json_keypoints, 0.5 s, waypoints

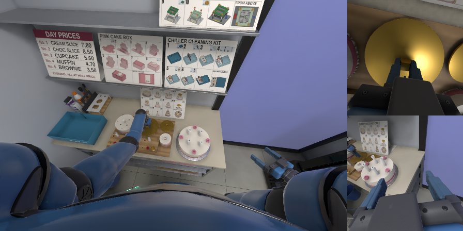R 331 -464 292, 81 42 -41, 46 -89 0, 94. L 610 271 38, 14 -1 -99, -8 -100 0, 23. Base. Camera 102 5 940, 58 4 -82, 7 -100 0
{"right": {"points": [233.6, -514.0, 340.1, 305.2, -413.3, 291.2, 357.3, -514.7, 291.8]}, "left": {"points": [594.0, 272.4, 156.9, 608.7, 249.4, 38.0, 612.1, 292.8, 38.0]}, "base": [0.0, 0.0, 0.000]}

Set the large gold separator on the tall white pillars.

{"right": {"points": [233.6, -514.1, 340.1, 305.2, -413.4, 291.2, 357.4, -514.8, 291.8]}, "left": {"points": [592.1, 266.3, 218.7, 607.8, 254.8, 99.9, 609.4, 275.0, 99.9]}, "base": [0.2, 0.0, 0.000]}
